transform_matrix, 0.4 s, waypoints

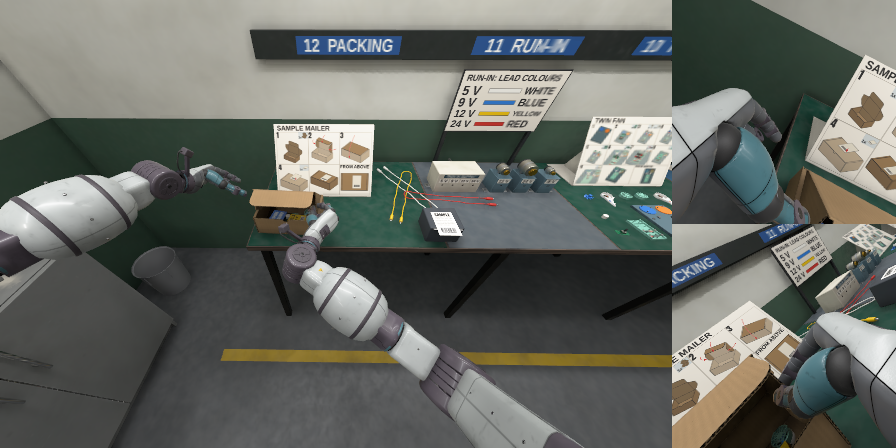R 785 73 114, 90 33 -29, 38 -91 16, 0, tips 22 52 153, 24 73 154, 9 56 79. L 851 351 165, 29 -71 -64, -86 -48 15, 64, tips 21 0 153, 21 -116 155, 9 -54 93. Base. Head 0 46. Camera 194 0 647, 70 0 -72, 0 -100 0
right matrix: 0.206 0.382 0.901 0.785 0.258 -0.909 0.327 0.073 0.944 0.165 -0.286 0.114; gripper: 0.000; thumb: 0.022 0.052 0.153; index: 0.024 0.073 0.154; middle: 0.009 0.056 0.079
left matrix: 0.418 -0.861 0.288 0.851 -0.507 -0.485 -0.713 0.351 0.754 0.152 -0.639 0.165; gripper: 0.064; thumb: 0.021 0.000 0.153; index: 0.021 -0.116 0.155; middle: 0.009 -0.054 0.093
base: 0.000 0.000 0.000
head: 0.002 0.802

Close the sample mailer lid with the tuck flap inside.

right matrix: 0.209 0.390 0.897 0.786 0.261 -0.906 0.334 0.073 0.943 0.164 -0.291 0.113; thumb: 0.020 0.066 0.147; index: 0.026 0.060 0.149
left matrix: 0.431 -0.886 -0.171 0.902 -0.688 -0.201 -0.697 0.303 0.583 0.418 -0.696 0.175; index: 0.022 -0.115 0.155; middle: 0.009 -0.055 0.092
